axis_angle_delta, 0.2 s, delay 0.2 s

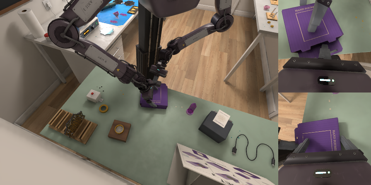R 257 -166 47, 20 46 -86, 82 -57 -12, 109. L 149 -111 18, 34 -57 -75, -86 -51 1, 0. Base. Camera 619 -464 757, -51 26 -82, 47 88 -1

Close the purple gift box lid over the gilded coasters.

right position: 0.0 -0.2 -0.5; rotation: -0.41 0.90 0.17 0.5; gripper: 10.8
left position: 0.0 0.2 0.3; rotation: 0.97 -0.18 0.19 0.5
base: 0.0 0.0 0.0
